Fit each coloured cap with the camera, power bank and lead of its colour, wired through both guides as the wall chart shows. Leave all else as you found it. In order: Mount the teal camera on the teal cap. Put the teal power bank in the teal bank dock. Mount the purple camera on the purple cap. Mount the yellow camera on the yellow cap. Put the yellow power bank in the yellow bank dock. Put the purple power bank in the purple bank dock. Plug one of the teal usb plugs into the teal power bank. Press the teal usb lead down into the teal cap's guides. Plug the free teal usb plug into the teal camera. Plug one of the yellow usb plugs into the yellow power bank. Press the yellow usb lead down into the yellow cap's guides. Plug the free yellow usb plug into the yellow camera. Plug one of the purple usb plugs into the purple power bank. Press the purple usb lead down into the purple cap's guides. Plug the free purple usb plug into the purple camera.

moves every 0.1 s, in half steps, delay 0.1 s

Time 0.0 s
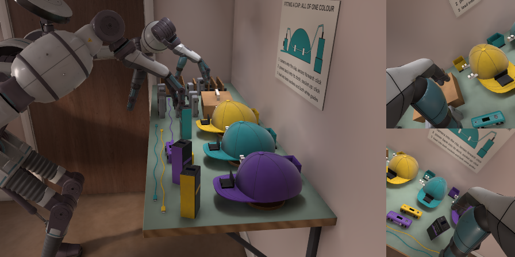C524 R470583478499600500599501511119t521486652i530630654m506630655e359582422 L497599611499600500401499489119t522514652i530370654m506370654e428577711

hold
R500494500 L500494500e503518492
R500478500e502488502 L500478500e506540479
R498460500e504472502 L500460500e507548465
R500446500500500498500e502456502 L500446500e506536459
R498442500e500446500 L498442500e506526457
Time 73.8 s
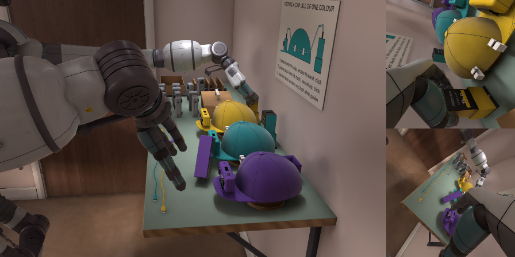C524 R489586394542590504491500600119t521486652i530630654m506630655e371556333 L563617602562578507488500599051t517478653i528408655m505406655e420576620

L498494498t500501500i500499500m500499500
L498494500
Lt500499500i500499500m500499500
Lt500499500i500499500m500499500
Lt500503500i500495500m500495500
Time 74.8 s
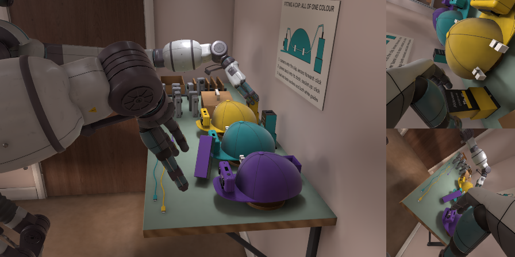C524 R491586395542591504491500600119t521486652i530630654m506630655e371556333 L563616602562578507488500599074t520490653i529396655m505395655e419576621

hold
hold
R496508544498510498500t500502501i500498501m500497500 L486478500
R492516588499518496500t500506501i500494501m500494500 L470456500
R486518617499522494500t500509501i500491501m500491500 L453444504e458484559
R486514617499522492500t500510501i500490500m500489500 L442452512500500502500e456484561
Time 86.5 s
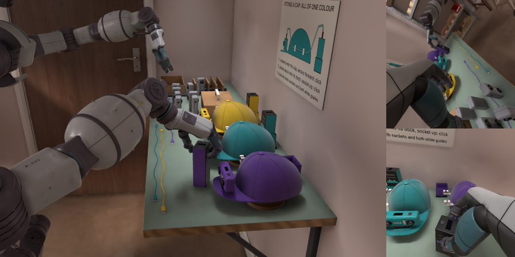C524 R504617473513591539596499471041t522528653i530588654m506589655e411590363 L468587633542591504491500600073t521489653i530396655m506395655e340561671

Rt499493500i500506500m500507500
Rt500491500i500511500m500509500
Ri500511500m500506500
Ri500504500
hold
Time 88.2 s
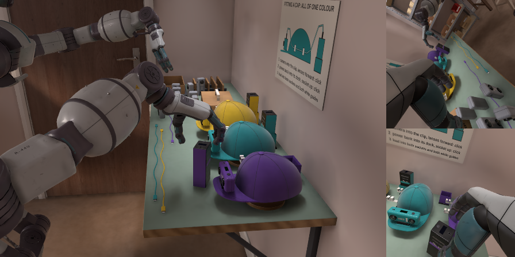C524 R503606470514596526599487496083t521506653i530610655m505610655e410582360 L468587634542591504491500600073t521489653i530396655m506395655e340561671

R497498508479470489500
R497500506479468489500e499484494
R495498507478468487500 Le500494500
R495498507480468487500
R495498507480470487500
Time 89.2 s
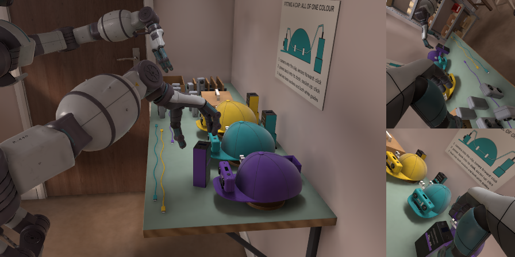C524 R501605473527596500581478554084t521506653i530610655m505610655e411575359 L468587634542591504491500600073t521489653i530396655m506395655e339560671

R493500505478470487500
R495498505479470489500
R495500507479470489500
R495500505479470489500
R493500505479468489500
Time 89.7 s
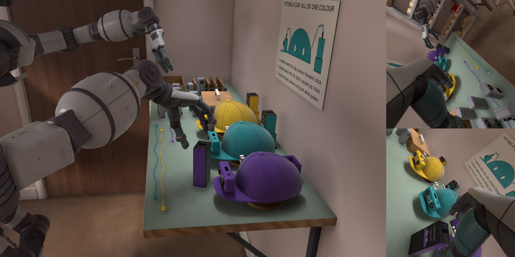C524 R500605474538592490561483577084t521506653i530610655m505610655e411573359 L468587634542591504491500600073t521489653i530396655m506395655e339560671

R495498505480468487500e502480498
R495500505480470487500
R495502505479470489500
R496500503481474491500
R497500504483478492500
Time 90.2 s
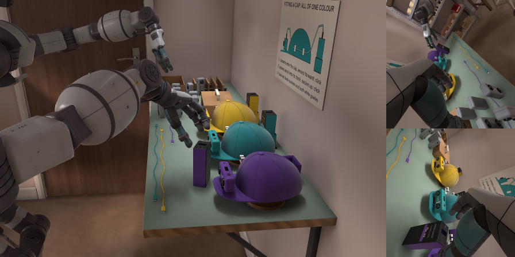C524 R500605475550585486537494593084t521506653i530610655m505610655e412569358 L468587634542590504491500600073t521489653i530396655m506395655e340560671

R498500502489484492500
R498500502492488497500
R498500500496494499500
hold
hold
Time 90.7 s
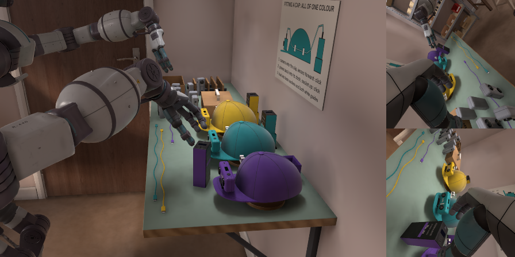C524 R499604475555582485526500597084t521506653i530610655m505610655e412568359 L468587633542591504491500600073t521489653i530396655m506395655e340560671

R506518499500506500500t500502500i500498500m500498500
R511536495500510500500t500504500m500499500
R513546496500508500500t501513500i500492500m500496499
R513540496500504500500t500501500i500499500m500499500
R510538497500502500500
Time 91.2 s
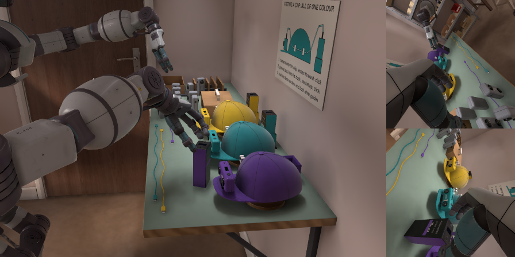C524 R502612474554582482531500595071t522514653i530604655m506607654e412572359 L468587634542591504491500600073t521489653i530396655m506395655e340560671

R508534497
R506526499t500498500
R504518499e500500500
hold
hold
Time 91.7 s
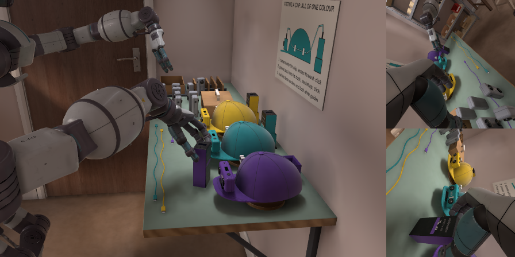C524 R503618474554582482531500595078t521509653i530607655m505608655e412574360 L468587633542591504491500600073t521489653i530396655m506395655e340560671

hold
Rt500501500i500498500m500498500
Rt500504500i500495500m500495500
Ri500495500
Rt500504500i500495500m500495500
Rt500504500i500495500m500495500
Rt500504500i500495500m500495500
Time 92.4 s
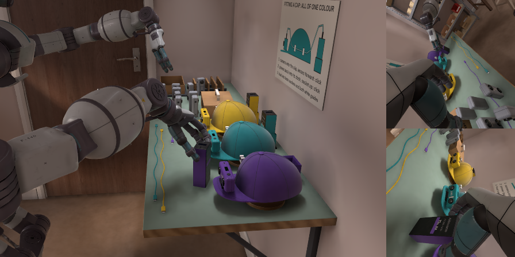C524 R503618474554582482531500595069t521513653i530601655m506602655e412574360 L468587634542591504491500600073t521489653i530396655m506395655e340560671

Rt500504500i500495500m500495500
Rt500504500i500499500m500494500
Rt500504500i500501500m500500499
Rt500504500i500501500
Rt500504500m500502500
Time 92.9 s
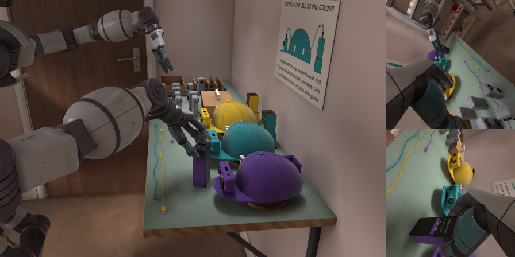C524 R503618474554582482531500595059t522518653i530598655m506598655e412574360 L468587634542591504491500600073t521489653i530396655m506395655e340560671

Rt500504500
Rt500504500
Rt500504500
Rt500504500
Rt500504499i500496500m500497499
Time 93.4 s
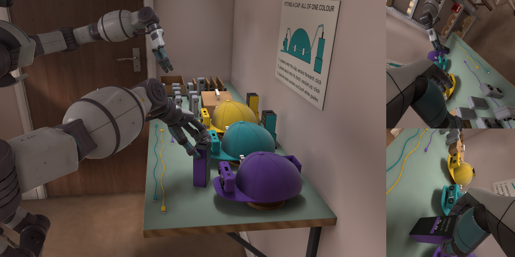C524 R503618474554582482531500595056t522523654i530600655m505600655e412574360 L468587634542591504491500600073t521489653i530396655m506395655e340560671

Rt500514497i500489499m500493498
Rt501524495i500482498m501490498
Rt502526494i500481497m501490498
Rt502527494i499481497m500489498
R500496500
R498468500500498500500t502528493
R494434499500496500500
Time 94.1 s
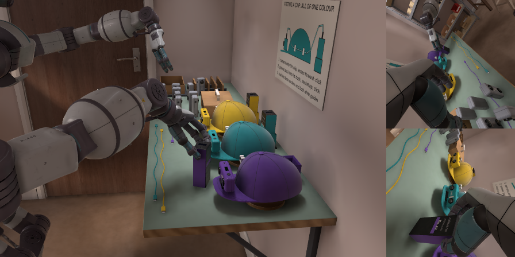C524 R503618474554582482531500595052t522525653i530597655m505597654e412573360 L468587633542591504491500600073t521489653i530396655m506395655e340560671

R492404501500494498500
R490394501500492498500
R496394501500490500500e506454501
R508400503500488500500e508454501
R528420504500488500500
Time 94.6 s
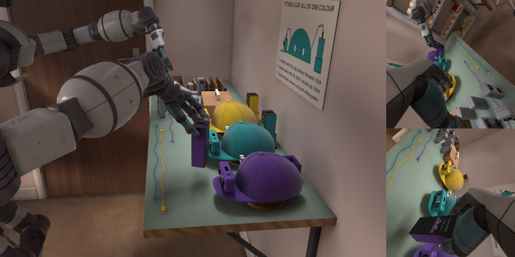C524 R502595474556582486524500597052t523525653i529597655m505597654e413563359 L468586633542590504491500600073t521489653i530396655m506395655e339560671

R550442507500488500500
R577462510500488500500
R595478513500486500500
R607490514500486500500t500527493i500481497m501490498e549496555
R613496513500488498500e550500561
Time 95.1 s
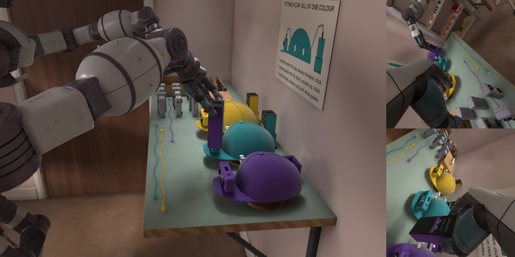C524 R519584476556582493513500599052t523525653i529597655m505597654e423561369 L468587633542591504491500600073t521489653i530396655m506395655e340561671

R613500513500488498500e552504567
R611508513500488498500e553510574
R611514513500488498500e550512577
R611520513498488498500e549514585
R609526513498488498500e546514591
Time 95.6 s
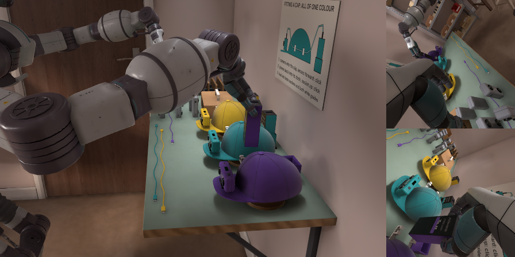C524 R548586480557582499502499600052t522525653i530597655m506597655e436563388 L468587633542591504491500600073t521489653i530396655m506395655e340560671

R603530512498488498500e546508597
R591530510500490498500e542506596
R578524508500492498500e536500592
R558518506498494498500e522498574
R538512503e517496553
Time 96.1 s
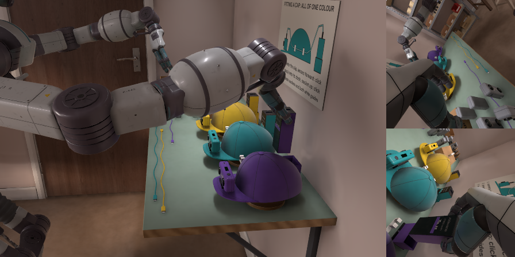C524 R571594482556583505492499600052t522525653i530597655m506597655e446564411 L468587634542591504491500600073t521489653i530396655m506395655e340560671

R518502502e507496525
R504498501e501498506
R498494500500500498500e499500496
Re499500496
hold
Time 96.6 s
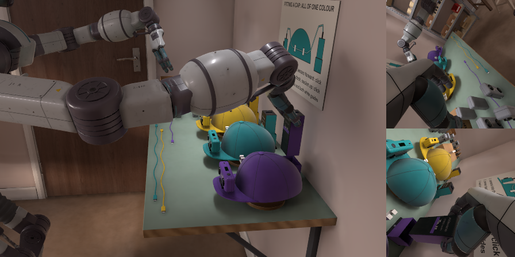C524 R575595483557582506491500600052t522525653i530597655m506598655e447564415 L468587633542591504491500600073t521489653i530396655m506395655e340560671

hold
hold
R499506494502500498500
R499516490504500499500
R500524486504500499500
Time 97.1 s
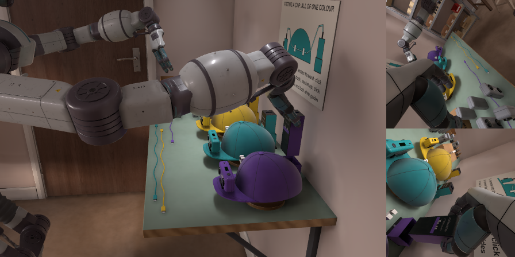C524 R575596482558582506491499600052t522525653i530597655m506598655e447565414 L468587634542591504491500600073t521489653i530396655m506395655e339560671

R499522492504500497500
R499520496
R496520499502498498500
R498518500500498500500
R500516502498500500500
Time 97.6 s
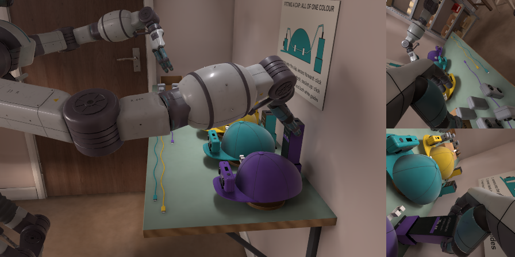C524 R575603481559581509490497599052t522525653i530597655m506598655e446570412 L468587634542591504491500600073t521489653i530396655m506395655e339560671

R500514502
R497510504496500499500
R498502502498500500500
hold
R498496500
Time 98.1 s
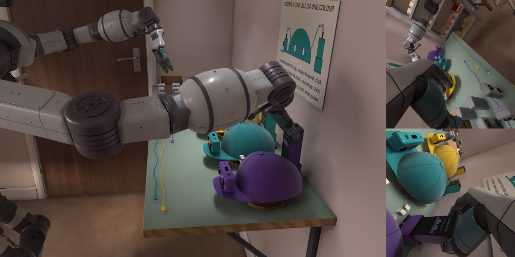C524 R575606481559581507490499600052t522525653i530597655m506598655e446571413 L468587633542591504491500600073t521489653i530396655m506395655e340560671

hold
hold
R498516500t502540488i500473494m500485497
R498536500498500500500t502545485i500469493m500484496
R498548502t503546484i499468492m500482496e498520500
R500540502t503547483m500482495e498514500
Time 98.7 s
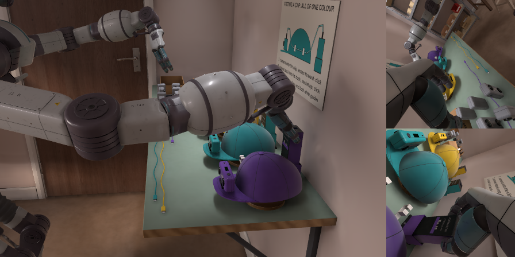C524 R575611481558581506490499600051t522525653i531596655m506597655e446574413 L468587634542591504491500600073t521489653i530396655m506395655e339560671

R498532500e498514498
R498524500e496514499
R496524499e498514500
R498532498e498514502
R500540498e498516502
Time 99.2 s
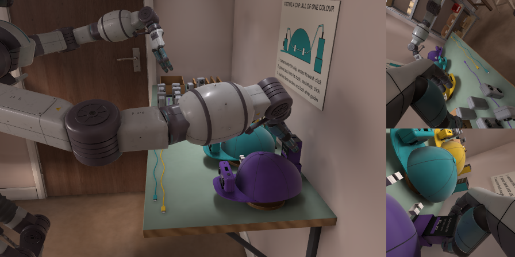C524 R574617481559580506490499600051t519526653i529597654m505597655e445576413 L467586634543590504491500600073t521489653i530396655m506395655e339560671

R502548498
R504554499
R502554498
R504554499
R504554499
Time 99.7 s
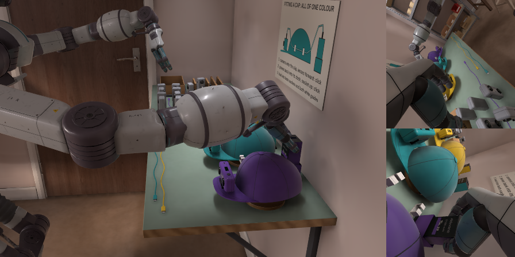C524 R574618481560580507492498600051t516525652i528596654m504597654e445578412 L467586633543590504491500600073t521489653i530396655m506395655e340560671

hold
hold
R502524498498498502500t505525495i501484498m501491499
R500500498500500500500t501500500i500499500m500499500
R500496500t500499500i500501500m500501500
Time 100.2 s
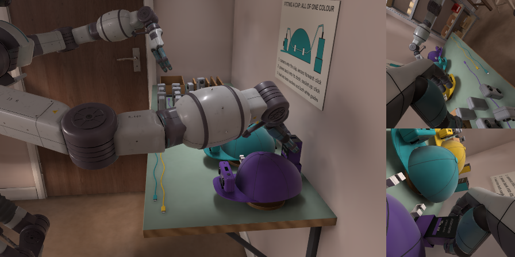C524 R574618481561579507492498600052t515525653i528596654m504598655e444578410 L467586634543590504491500600073t521489653i530396655m506395655e339560671

R498496500
Rt500501500i500501500m500501500
Rt500500499
Rt500496500i500504500m500504500
Rt503489500i501509500m501508500
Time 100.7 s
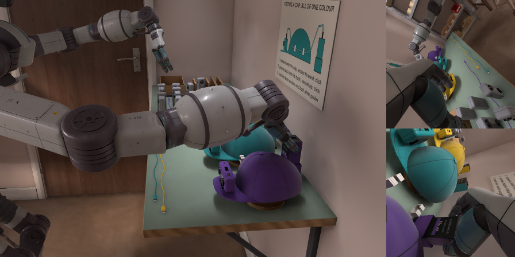C524 R574617481560579507492498600057t515522652i528599654m504600655e444578410 L468586634542590504491500600073t521489653i530396655m506395655e339560671

Rt505488501i501510500m501509500
Rt505492500i502506500m501505499
R498498500t503498500i501501500m501501499
R490482499i501498500m501498500
R480464497i500497500m500497500e496480471
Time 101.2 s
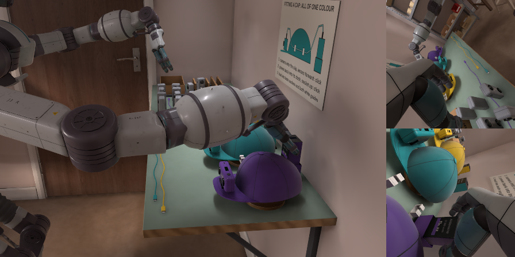C524 R574617481560579507492498600076t521511653i530608654m506608654e444577409 L468587634542591504491500600073t521489653i530396655m506395655e339560671

R476450497i500497500
R478448495m500498500
R482454498
R488460498
R492468501
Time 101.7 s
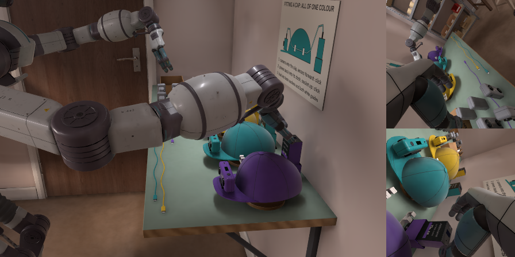C524 R569605480561579506492498600073t521511653i530605654m506604654e442572403 L468586633542590504491500600073t521489653i530396655m506395655e340560671

R496476501
R498486500
hold
hold
hold
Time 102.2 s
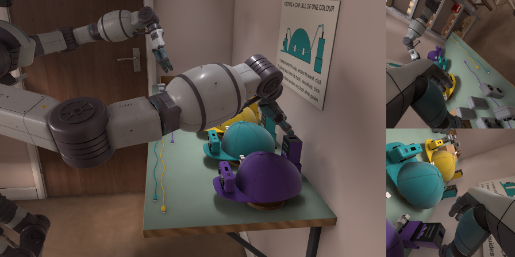C524 R568600481560579507492498600073t521511653i530604654m506604654e442571402 L468587634542591504491500600073t521489653i530396655m506395655e340560671

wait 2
Lt500502501i499497501m500505498
Lt500509501i497489501m500526488
Lt500518500i494480499m501544466
Lt500521498i493479497m503542447
Lt500516498m501524456
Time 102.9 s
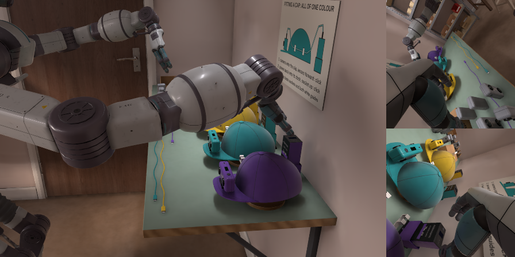C524 R568601481560579507492498600073t521511653i530604654m506604654e442571402 L468587633542591504491500600075t521501654i526381655m508431632e340560671

Lm500507475
Lm501503491
Lm501500494
Lm501500496
hold
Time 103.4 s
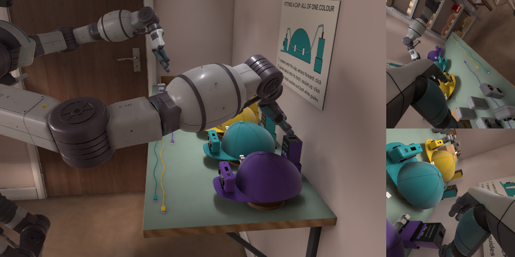C524 R568601481560579507492498600073t521511653i530604654m506604654e442571402 L468587634542591504491500600085t521514652i522371653m508446594e340560671

Rt501499501i500502501m500498500
Rt501493501i498509501m500481492
Rt500484501i494517501m501461473
Rt500479499i493517499m502456452
Rt500482498i494515497m502470450
hold
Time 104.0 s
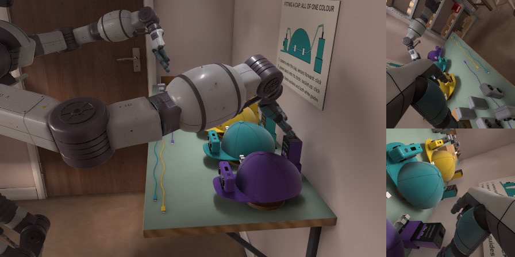C524 R568601481560579507492498600078t521493653i523623655m507560617e442571402 L468587634542591504491500600085t521514652i522371653m509446593e340560671

Rm501497486
Rm501500495
hold
hold
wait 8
R495500493 L501502492500498502500i499502501
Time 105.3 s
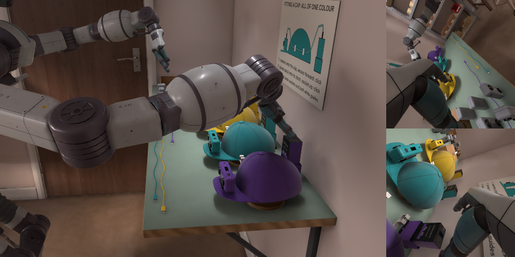C524 R568601481560579507492498600085t521486652i522629653m509555593e442571402 L468587634542591504491500600085t521514652i522371653m509446593e340560671

R470496466500500502500t500503501i500497501 L500512456495490505500t500497501i499510502
R442490434499500504500t500507502i500493502e465496417 L502524413488480511500t500493502i499514502
R425484411499500506500t500510501i500490501e449494396 L499530385484476514500t500490501i500514501e508504499
R422482407499498506500t500511501i500489501e447492402 L500528381484474514500t500489501i500511500e516504500
R423486411499498508500t500510500i500490500e443496410 L499530385482474514500t500490500i500510500e516506498
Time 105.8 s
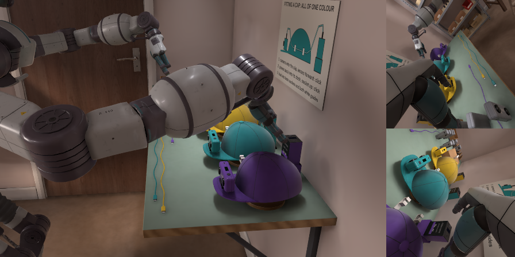C524 R554598466558581506492498600069t522497654i522618655m509555593e433570384 L468592614534594502475507596066t522503654i521388655m509446593e342561671

R425486413499498508500t500510500i500490500e441494413 L501534387482474514500t500491500i500510496
R425486413499498508500t500510500i500489500e438492417 L501534387482476514500t500490499i501511490
R425486411499500508500t500510499i500489495 L501532385482476514500t500491499i502510485
R423486411499500508500t500509496i501489490 L501532385482474512500t500492496i503509484
R423486411499500508500t501509490i502490485 L501532385482474512500t501491491i503509490
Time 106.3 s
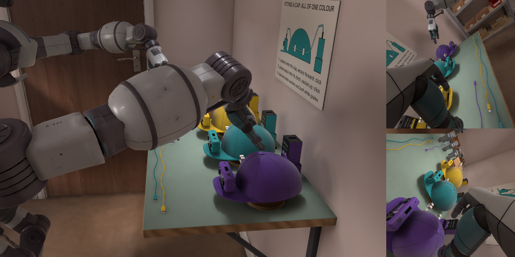C524 R533594442553584505492499600042t522513651i522598648m509555593e417569363 L467601582521598493450517585041t522487651i524407637m509446593e350565669

R423484411499498508500t502510484i503491485 L501534387482474514500t502490484i502509495
R423484411499498508500t502509483i502491490e428484436 L501534387482474514500t502490483i501510499e553518483
R425486411499498508500t501508489i501491496e425480440 L501534387482474514500t501491488i500505500e555518481
R423486411499500508500t500508495 L499532387482476512500t500490495i500505500e560524476
R423486411499500508500t500509499i501495500 L499534387482476514500t500490499i500503500e564532472
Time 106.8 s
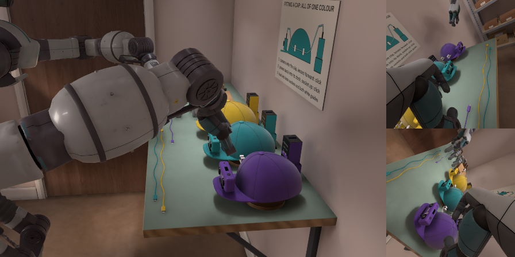C524 R516591423549587505491500600023t524526634i525586636m509555593e398566347 L467609556512598484432520571021t524473633i526417635m509446593e363570664

R423486413499500508500t500508500i501495500 L499534387482474514500e567536469
R425486413499498508500i500495500 L501532387484474514500t500498500i500502500e569540465
R427486414499498508500t500501500i500497500 L501534387484474512500t500499500i500501500e573546455
R436486423499498508500t500501500 L499534387482474512500t500498500
R444490436499500506500t500502500 L499536387482474514500t501500500
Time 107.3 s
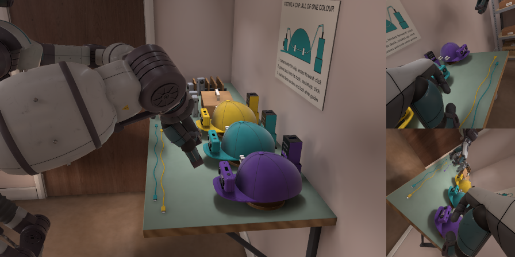C524 R497588402545589504491500600013t524534634i526580635m509555593e378561336 L466617527505596472416520551013t524466634i526420635m509446593e381581654

R458492452499500506500t500500499i500499500 L501534389482474514500t501497499i501504499m500500499
R472496466t501502498i501496498m500500498 L501534389484474514500t500499500i500501500m499500500e570568429
R488498482t500501500i500499500m499500500 L499536389484472514500t500498499i500502499m499500500e567568422
Rt500502499i500498499 L499536387484472514500t500499500i500498500m500500501e564572414
Rt500501501i500502501m500500501 L499536387484474514500t500499500e557578407
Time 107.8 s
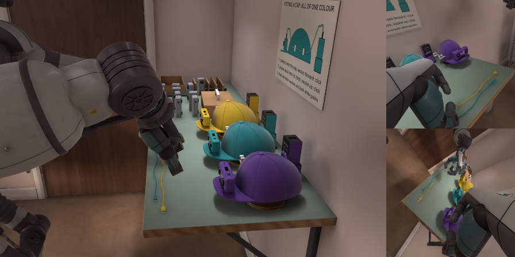C524 R491587395542591504491500600010t524536633i526578635m508555593e372560334 L465626499501591459405513528009t524464633i526422634m508446593e398598635

L499536387484474514500i500498501e552578400
L499536389484474514500e544578397
L496534391484474512500e536574396
L497532403487476510500e527566403
L497528417489480509500e517556416
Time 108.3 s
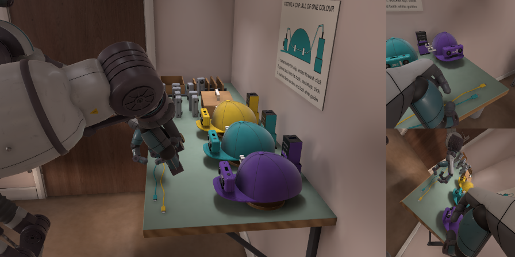C524 R491587395542591504491500600010t524537633i526580635m509555593e372560334 L465634471500585447400504506010t524463633i526420635m508446593e408616610

L500522439491486507500e510542437
L500512458493490505500e506526456
L499508480
hold
hold
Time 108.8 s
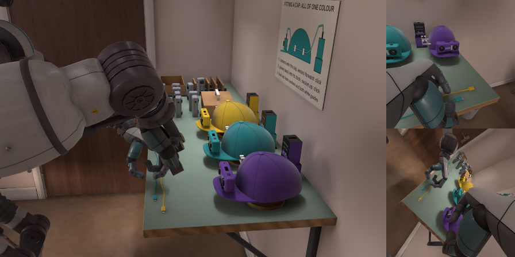C524 R491587395542591504491500600010t524537633i526580635m509555593e372560334 L464637461501582443400500498010t524463633i526420635m508446593e410623600

hold
hold
L511512479500496500500t500499500i500501500
L521526460498492500500t500495498i500505498m500500498
L523536453498492500500t500499500i500501500m500500499
L519536462500494498500t500495498i500505498m500500497e505520460
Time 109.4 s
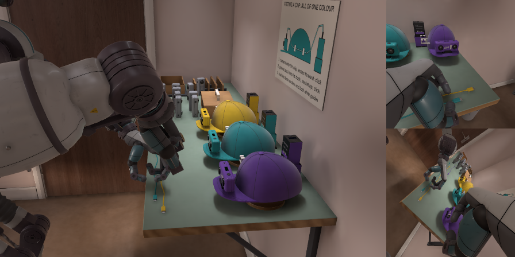C524 R491587395542591504491500600010t524537633i526580635m509555593e372560334 L467640457503582443400500495006t524461632i526423634m508446592e410626594

L513532476500496498500t500501501i500499501m500500501e503514474
L508526487e498512486
L504520497e495510493
L500512498500498500500e494506497
L500508498e498502500
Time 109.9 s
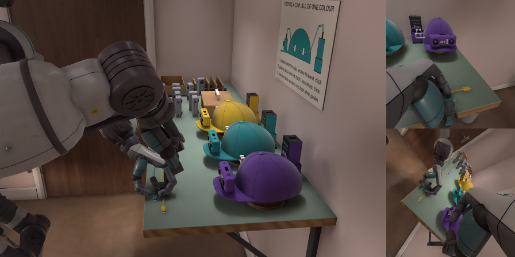C524 R491587395542591504491500600010t524537633i526580635m509555593e372560334 L470647452505582443400500492007t524461633i526422635m508446593e410629590

hold
L500502500
hold
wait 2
L502502500
hold
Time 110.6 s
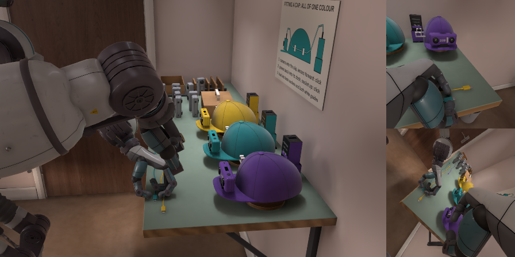C524 R491587395542591504491500600010t524537633i526580635m509555593e372560334 L470647452505582443400500492007t524461633i526422635m508446593e410629590

L502504498
hold
L502504498
L500500500
hold
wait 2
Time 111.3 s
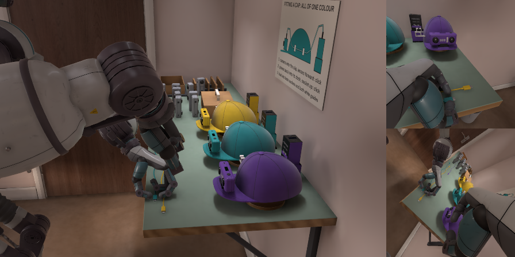C524 R491587395542591504491500600010t524537633i526580635m509555593e372560334 L470648452505582443400500492007t525461633i526422635m508446593e410629590

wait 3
L500502500
Lt499496500i500503500
Lt499495500i500505500
hold
Lt500497500i501505500
Lt500498500i501505500
Lt500498500i501505500
